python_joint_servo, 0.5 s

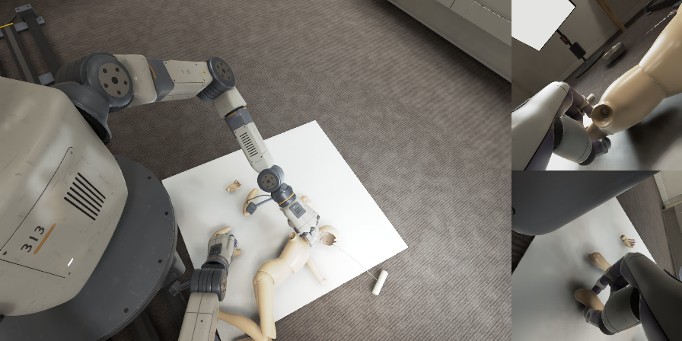R joints 58 17 -113 101 43 -27 -19, 321 101 23, 31 15 -94, -45 89 0, 10, tips 15 29 124, 15 64 126, 7 45 63, -10 42 56, -22 42 51. L joints 29 52 -70 90 104 8 -52, 544 191 45, 42 -26 -87, -69 54 -49, 13, tips 15 -27 124, 15 -67 126, 6 -45 62, -10 -43 56, -22 -41 51. Torso joints 22. Base. Camera 428 -81 908, -9 47 -88, 97 24 3
right.servo_j([1.019, 0.297, -1.977, 1.761, 0.744, -0.474, -0.336])
right.gripper.move(0.010)
right.move_thumb(0.015, 0.029, 0.124)
right.move_index(0.015, 0.064, 0.126)
right.move_middle(0.007, 0.045, 0.063)
right.move_ring(-0.010, 0.042, 0.056)
right.move_little(-0.022, 0.042, 0.051)
left.servo_j([0.499, 0.906, -1.218, 1.579, 1.810, 0.135, -0.914])
left.gripper.move(0.013)
left.move_thumb(0.015, -0.027, 0.124)
left.move_index(0.015, -0.067, 0.126)
left.move_middle(0.006, -0.045, 0.062)
left.move_ring(-0.010, -0.043, 0.056)
left.move_little(-0.022, -0.041, 0.051)
torso.move(0.022)
base.move(0.000, 0.000, 0.000)

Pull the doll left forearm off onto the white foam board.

right.servo_j([1.092, 0.344, -1.920, 1.852, 0.830, -0.527, -0.276])
right.gripper.move(0.022)
right.move_thumb(0.015, 0.020, 0.124)
right.move_index(0.015, 0.073, 0.126)
right.move_middle(0.007, 0.043, 0.071)
right.move_ring(-0.010, 0.040, 0.062)
right.move_little(-0.021, 0.039, 0.055)
left.servo_j([0.501, 0.907, -1.220, 1.580, 1.813, 0.135, -0.916])
left.gripper.move(0.001)
left.move_thumb(0.018, -0.058, 0.112)
left.move_index(0.021, -0.034, 0.112)
left.move_ring(-0.010, -0.043, 0.055)
left.move_little(-0.021, -0.041, 0.051)
